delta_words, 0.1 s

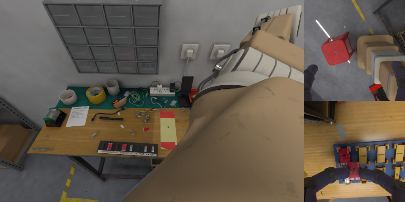R 392 644 316, 0 100 -1, 99 0 -15, 13, tips 0 -15 131, 0 14 131. L -380 349 -159, 0 100 0, 57 0 82, 126, tips 0 75 146, 0 -74 147. Base. Head -55 50. Camera 689, 0 77 64, 100 0 0

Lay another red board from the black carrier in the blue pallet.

R right 18 down 11 away 13 tipaway 0 close 13t500502499i500496498 L right 0 tipaway 0 B500500500
